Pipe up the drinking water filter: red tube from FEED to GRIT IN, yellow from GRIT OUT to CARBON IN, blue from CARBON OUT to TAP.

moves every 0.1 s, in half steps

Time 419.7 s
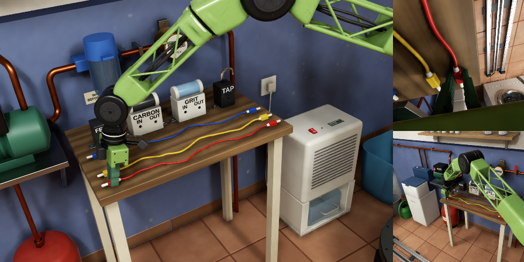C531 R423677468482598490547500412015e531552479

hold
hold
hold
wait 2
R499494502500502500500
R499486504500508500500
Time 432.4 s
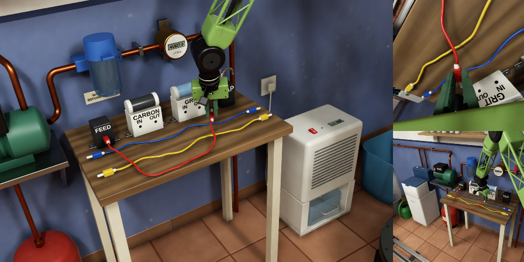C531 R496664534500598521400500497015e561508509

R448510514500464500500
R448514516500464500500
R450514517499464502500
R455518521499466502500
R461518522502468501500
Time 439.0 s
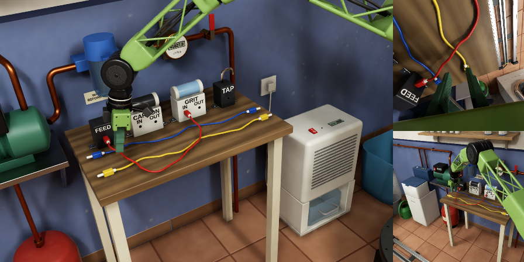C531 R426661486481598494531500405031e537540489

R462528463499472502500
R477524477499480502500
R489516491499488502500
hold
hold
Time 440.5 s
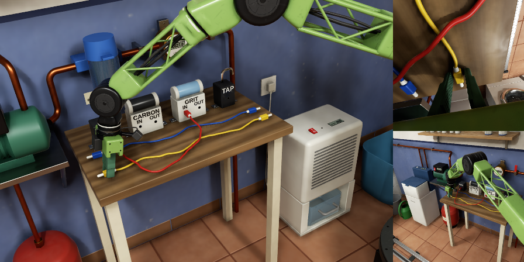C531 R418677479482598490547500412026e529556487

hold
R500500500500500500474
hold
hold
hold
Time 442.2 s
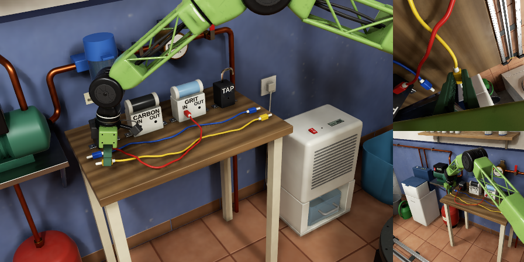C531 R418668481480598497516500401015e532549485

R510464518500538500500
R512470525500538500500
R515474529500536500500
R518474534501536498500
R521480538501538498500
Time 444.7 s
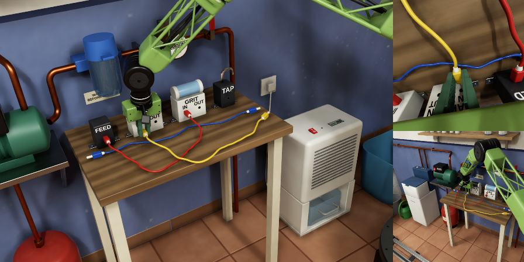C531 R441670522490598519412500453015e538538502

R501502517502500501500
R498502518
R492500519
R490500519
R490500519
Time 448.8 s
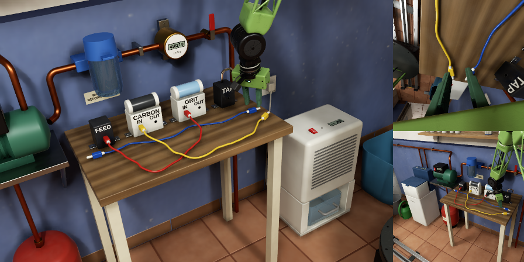C531 R536662544510598518413499549031e576495519

R548526515498516499500
R522520507501510498500
R509510504
hold
hold
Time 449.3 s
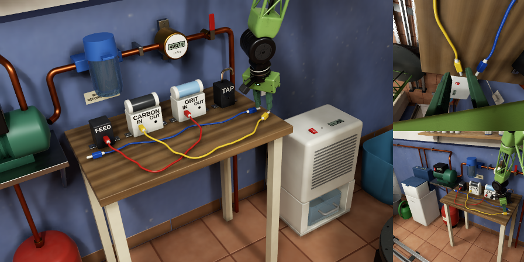C531 R543666546512598517418500557031e575497522

hold
R501516503
R504532505500500500495
R504544508
R506544509
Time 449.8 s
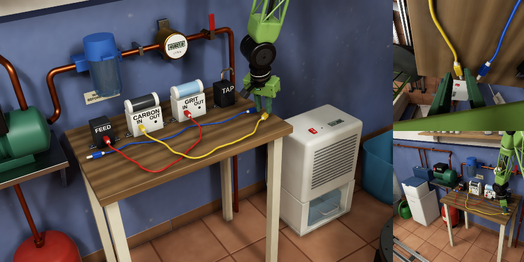C531 R543672547512598517418500557026e572501524

R506536506
R503520502
R502508501
hold
hold
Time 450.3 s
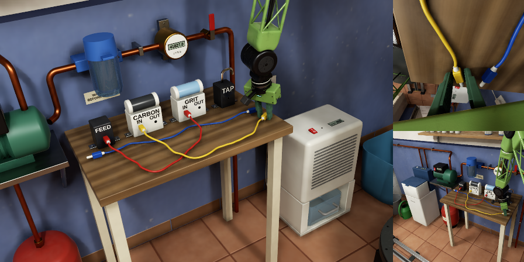C531 R544677548512598517418500557026e568505527

R500498500500498500474
R500500500
hold
hold
hold
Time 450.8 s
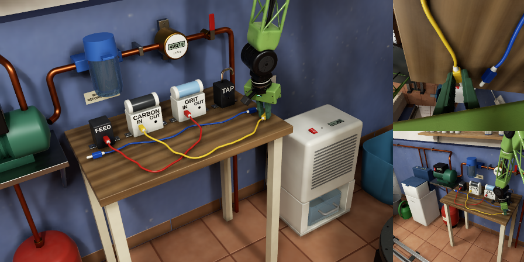C531 R544677548512598517417500556015e568505526

hold
hold
hold
R498492499
R496482499500496500500
R487468498500484500500
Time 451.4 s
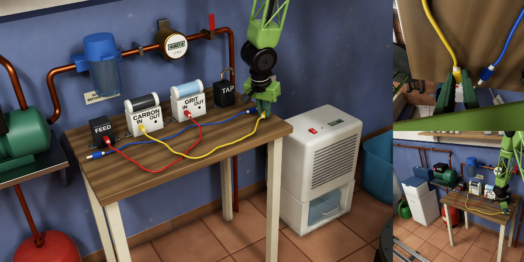C531 R543674548511598518416500554015e569503526

R476456496500474500500
R461454494500468500500
R447462494500464500500
R438474493500464500500
R434480490500464500500
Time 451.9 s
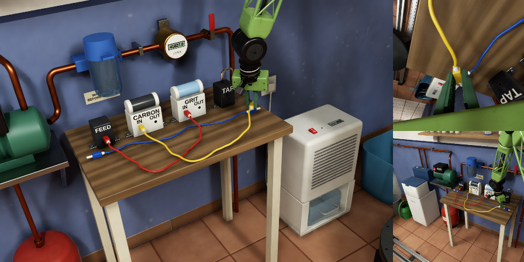C531 R530664546506598520403501525015e574498520

R432488491499464502500
R431494493499464502500
R430498494500466500500
R430502494500466500500
R430508497499464502500
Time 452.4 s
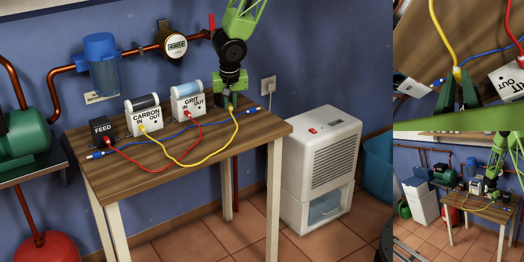C531 R512664544499598521400501492015e569501517

R432510498501464503500
R432514501502464501500
R433518506500464500500
R440520515499466502500
R449522519499470502500
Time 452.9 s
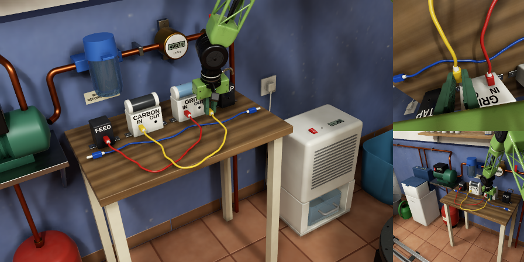C531 R494668546492598519408500460015e562509518

R467518517500478500500
R485510512500488500500
R494504506
hold
hold
hold
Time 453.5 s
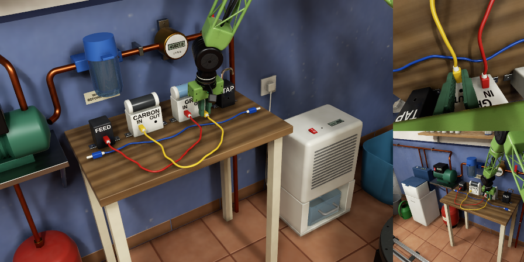C531 R491670548491598518412500453015e559512521

R500500507502500501500
R499500516503500502500
R500500519
R498500518
R492500519
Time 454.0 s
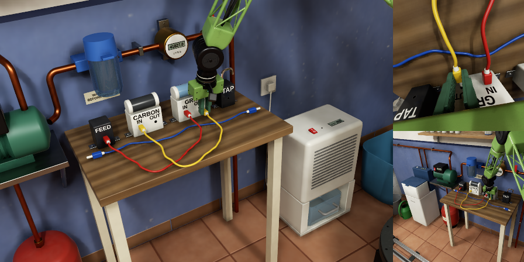C531 R491670552490598520412500453015e559513522

R490500519
R490500519
R487502523
R487502523
R490502519
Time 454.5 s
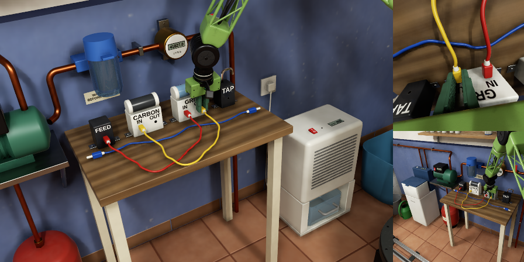C531 R489670555490598519412500453015e559514525

R489502517
R492502512
hold
hold
R497502505
R501502498
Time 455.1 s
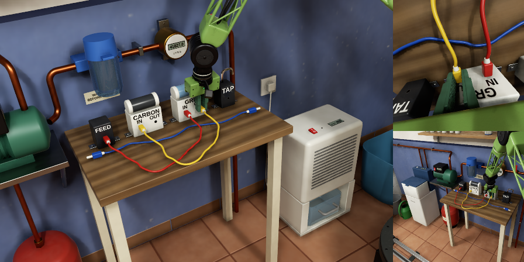C531 R488670556490598519412500453015e559514526

R501502498
hold
R503502499500500500500
hold
hold
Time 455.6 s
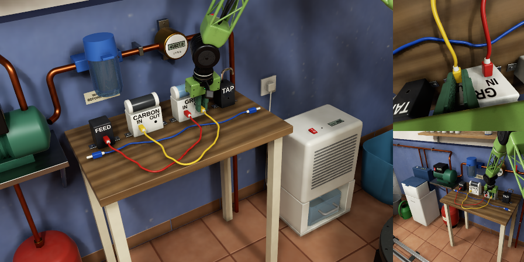C531 R488670556489597520412500453015e559514525

R501502498500500500516
hold
hold
hold
R501496498
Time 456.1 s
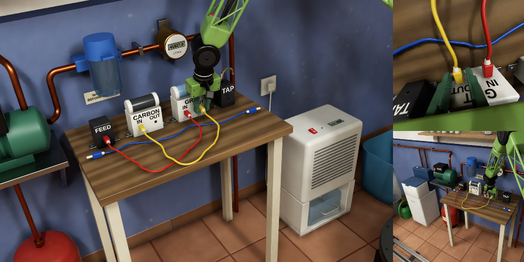C531 R488670556489597520412500453031e559514525

R502484494
R499470487501498498500
R486454474499486497500
R472446460499472497500
R451452451499464497500
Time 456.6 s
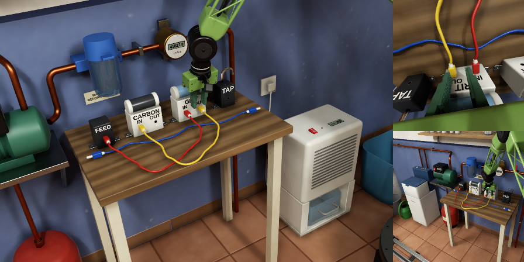C531 R485661551488598518417501444031e562509521

R437466446501462496500
R427482447501462496500
R424488448499462497500
R420494450499460497500
R420498450499460497500
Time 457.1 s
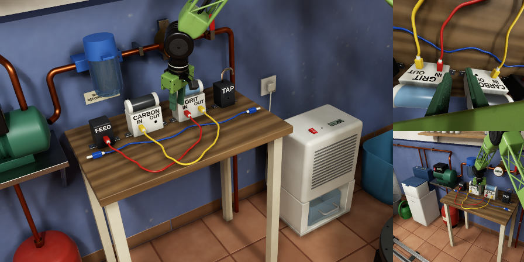C531 R466656537486598514443504418031e557513512

R419502452501462498500
R419504452501462498500
R418506453502462497500
R418506453501462498500
R417506455501462498500
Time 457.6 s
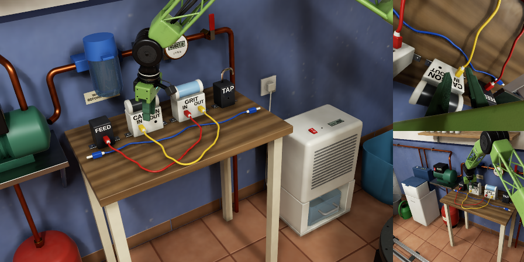C531 R444656523485598510476506403031e546526506

R419508456503462499500
R417510455503462499500
R417512455503462499500
R418514458503462499500
R420516457503462499500
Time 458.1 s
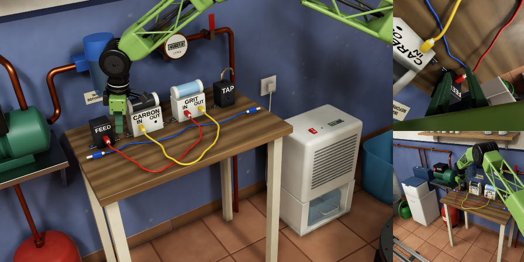C531 R422659512484599507512509401031e535544500

R423522461503462499500
R429528465503466499500
R451528477502474501500
R473524490502484501500
R489512498501492503500
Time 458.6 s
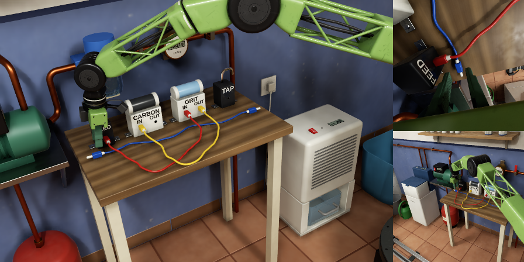C531 R407665504484599504538510408031e526564496

hold
R500498500500500500500
hold
hold
R497516501500500500495
